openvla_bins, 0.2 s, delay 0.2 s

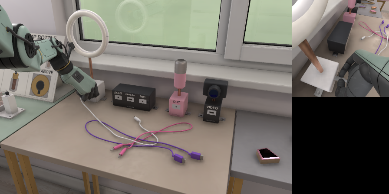R -257 -8 1095, -11 53 84, 87 45 -17, 0, tips 20 43 128, 24 67 132, 8 54 76, -14 52 68. Base. Camera 514, -1 -90 -44

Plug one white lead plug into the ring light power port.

126 130 123 128 128 128 1 128 128 128 128 128 128 128 128 128 128 128 128 128 128 128
